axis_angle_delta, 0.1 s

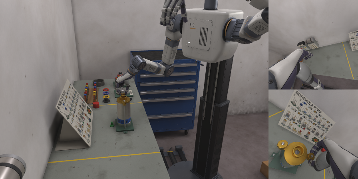R 430 -314 1006, 0 1 -100, 78 -63 0, 20, tips 14 29 124, 23 65 125, 7 63 125, -10 41 57, -22 41 51. L 530 192 1496, 0 0 -100, -100 0 0, 96, tips 15 12 123, 21 -106 124, 4 -106 125, -13 -107 122, -28 -104 102. Base. Camera 1175 795 1589, -56 -74 -39, -80 61 -1

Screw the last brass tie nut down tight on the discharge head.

right position: 0.1 0.1 0.0; rotation: 0.00 0.00 -1.00 8.5; gripper: 0.5; thumb: 0.1 0.2 0.0; index: 0.0 -0.1 0.0; middle: 0.0 -0.1 0.0; ring: 0.0 0.0 0.1; little: 0.0 0.0 0.0
left position: 0.1 -0.1 0.0
base: 0.0 0.0 0.0
